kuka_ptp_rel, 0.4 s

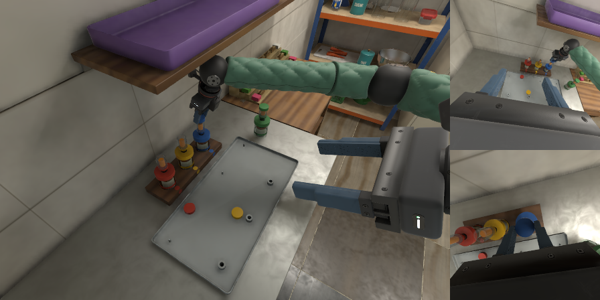R joints 72 34 -69 70 62 -78 33, 1040 -285 186, 33 0 -94, 0 -100 0, 38. L joints 126 29 -109 141 51 -87 115, 605 7 487, 88 -3 -47, -3 -100 1, 75. Torso joints 762. Base. Camera 599 232 725, 37 -57 -73, -84 -54 -1

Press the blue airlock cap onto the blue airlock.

R: PTP_REL {A1 -0.23, A2 -0.01, A3 -0.01, A4 -0.01, A5 -0.12, A6 0.19, A7 0.03}
R: GRIP(27.7)
